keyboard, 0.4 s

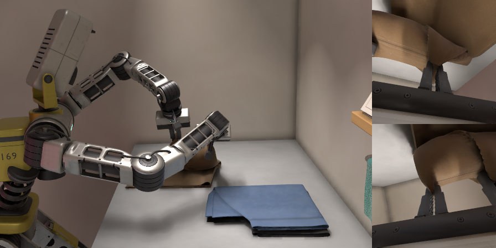R 67 441 1515, -6 49 87, -100 -4 -5, 5. L -49 446 1540, 8 90 43, -100 6 5, 8. Base. Camera 1350, -1 24 97, 100 4 0

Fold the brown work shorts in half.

R> d2 r29 w49 k3 x1 L> d1 r28 w44 k5 x3
